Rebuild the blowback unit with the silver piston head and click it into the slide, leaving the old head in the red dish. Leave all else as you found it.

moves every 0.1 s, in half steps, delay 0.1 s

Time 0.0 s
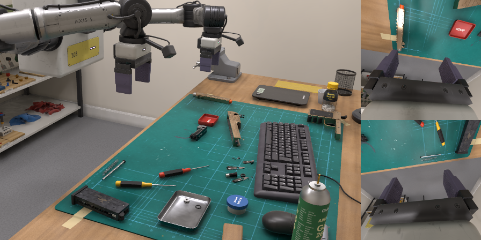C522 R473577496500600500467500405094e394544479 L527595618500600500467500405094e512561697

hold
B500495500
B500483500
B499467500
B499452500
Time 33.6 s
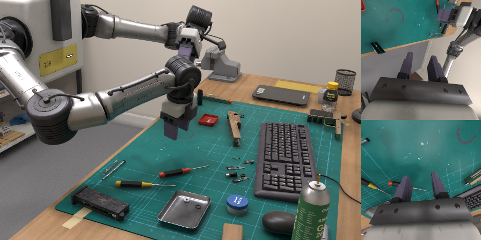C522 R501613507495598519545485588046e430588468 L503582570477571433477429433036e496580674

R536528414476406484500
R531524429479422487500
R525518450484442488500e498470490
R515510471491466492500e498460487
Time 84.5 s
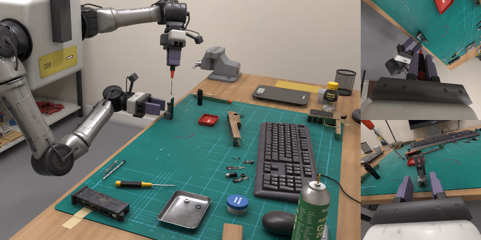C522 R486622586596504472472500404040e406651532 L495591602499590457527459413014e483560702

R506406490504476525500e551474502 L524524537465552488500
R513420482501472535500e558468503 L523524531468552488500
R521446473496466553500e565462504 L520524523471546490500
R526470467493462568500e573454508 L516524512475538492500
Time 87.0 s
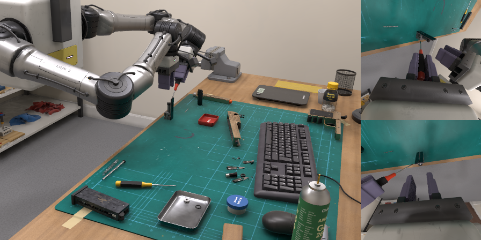C522 R489605585500600501468501405028e457590516 L500605607476571433477429433014e475573711

hold
hold
R500516500e499496489 L497506495
R500534500e499490480 L495510490
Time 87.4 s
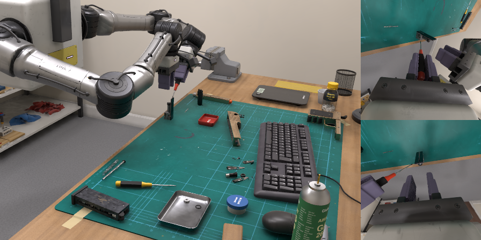C522 R489605585500600500468500405028e457590517 L500605607477571433477429433014e475573711

R499544499500498497500e499488477 L493514486
R499542499e499486480 L496512486499500499500
R500540500e499484483 L495514488
R500534500e501484487 L495510490
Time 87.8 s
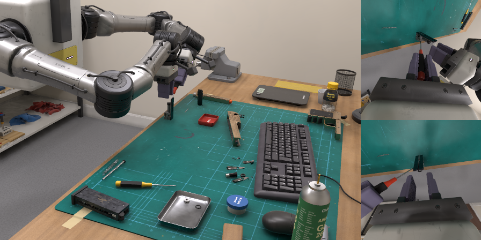C522 R489614585501600500469500405028e457588513 L499607604477571433477429433014e476574710

R500530500e499494492 L498506493
R500526500 L500504497
R500514500
R500506500
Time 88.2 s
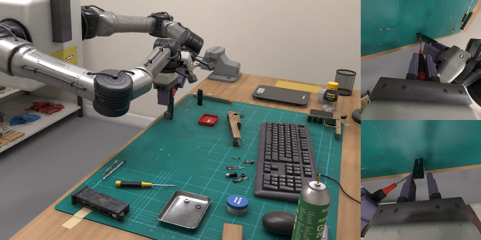C522 R489620585501600500469500405028e457587511 L498609603477571433477429433014e476575709

hold
R500500500500500500479
hold
hold
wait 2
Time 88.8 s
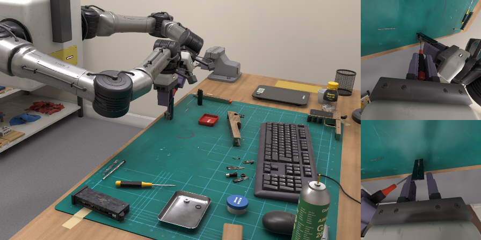C522 R489620585501600500469500405023e457587511 L498609603477571433477429433014e476575709

hold
hold
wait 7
R500494500e503488500
R500486500e504476496
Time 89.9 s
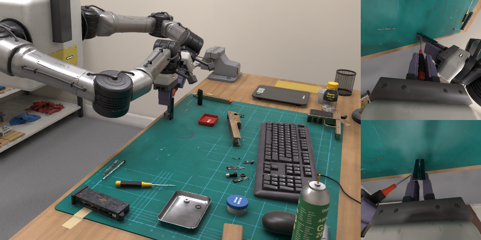C522 R489620585501600500469500405012e457587511 L498609603477571433477429433014e476575709

R500478500e507466498
R503474500e505468497 L500500500
R510462498500502500500e506468500
R524452497501504501500e507466507
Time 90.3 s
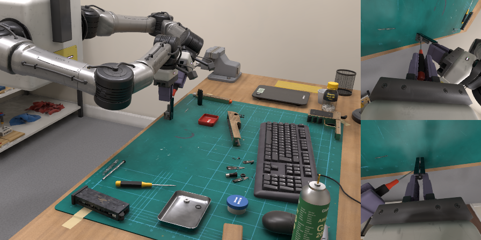C522 R490615585501600500469500405012e458582510 L498609603477571433477429433014e476575709

R556470494500510500500
R587496489500516500500 L501498501
R603516486500518500500 L505488512
R606518489500518500500 L509472526
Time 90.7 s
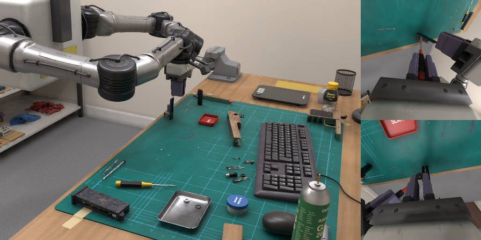C522 R502611583500600500461500408012e459577513 L498609603477571433477429433014e476575709

R603520489499518499500 L516454546
R596518488500516497500 L520442563503498500500
R575514491500512497500 L522440578517490499500
R549510493500510497500 L520448587534482498500
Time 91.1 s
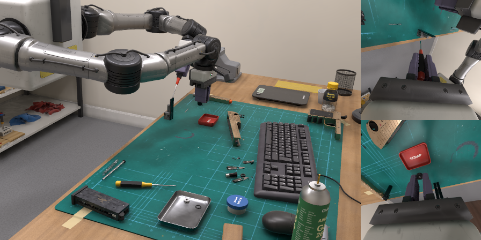C522 R522614581500600501450500413012e462575525 L501599614478572434477430432014e472571714

R525506496 L517456595549476495500
L516462600556472496500
L516464600558472498500
L516468594554474497500
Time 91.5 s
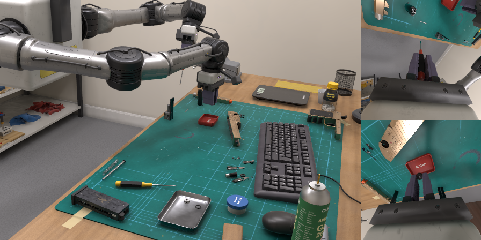C522 R527615580501600500448501415012e462575530 L505590633489590459490458410014e467565719

L512474572542480497500
L506484548530486497500
L504492522517492499500
hold
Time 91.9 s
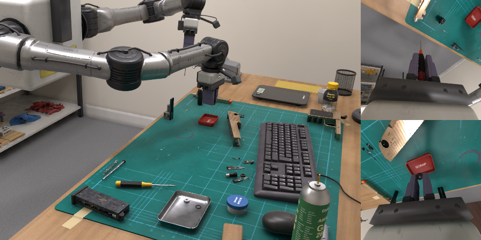C522 R527615580501600500448501415012e462575530 L507585647495598482501482402014e465562720

hold
hold
R499518501499500501500
R500538500
